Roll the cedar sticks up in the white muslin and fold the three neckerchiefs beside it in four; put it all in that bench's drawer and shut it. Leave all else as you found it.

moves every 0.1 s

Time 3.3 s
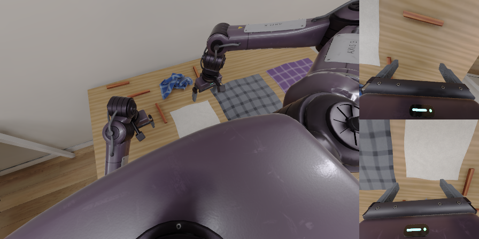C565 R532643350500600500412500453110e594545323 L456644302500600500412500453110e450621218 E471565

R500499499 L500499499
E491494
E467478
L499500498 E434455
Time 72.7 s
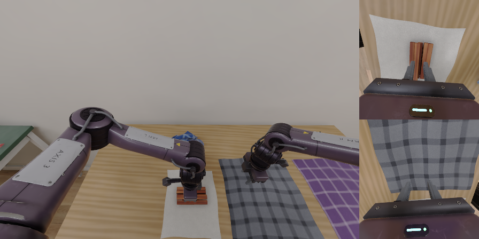C545 R576657311500600500499500400044e622552266 L508663297500600500501500600026e442566307 E500545

L461493512500500500512
L458497513
L458497513500500500504e461490494
L462497512e466489493
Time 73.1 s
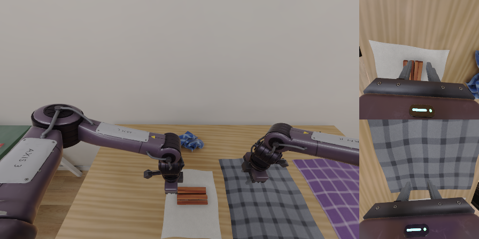C545 R576657311500600500499500400044e623552266 L490661304500600500501500600038e425562306 E500545

L467498510
L477498506
L486498504
L493499501
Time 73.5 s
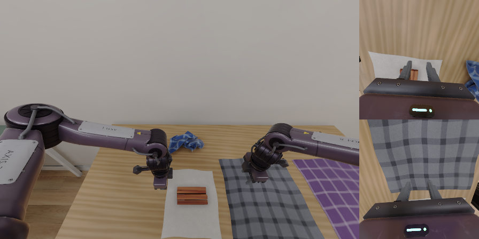C545 R576657311500600500499500400044e623552266 L482661307500600500501500600038e416559303 E500545

hold
hold
R497499499500498500500 L499500500500502500500
R494500500500495500500 L500500502500505500500
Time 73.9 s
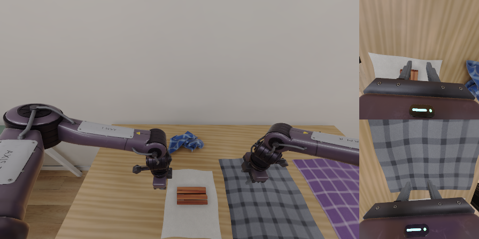C545 R576657311500600500500500400044e623552266 L481661307500600500502500600038e415559303 E500545

R490501502500490500500 L501501504500510500500
R487502504500486500497 L501502506500514500500
R485503505500484500500 L502502508500516500500
R484503504500483500500 L503502508500517500500
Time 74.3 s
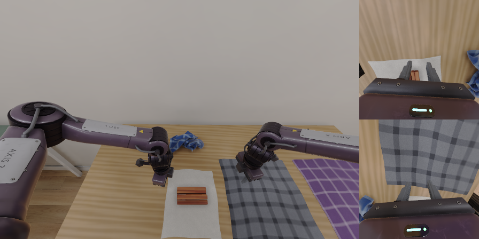C545 R570659313500600499523499403044e620552271 L483662310500600500525500597038e417558304 E500545

R483503504501482500500 L503502508500517499500
R483503505501482500500 L502501507500518499497e508493503
R483503505500483500500 L501501508500518500497e508494503
R483503504500483500496 L503502508500518500500e509497503
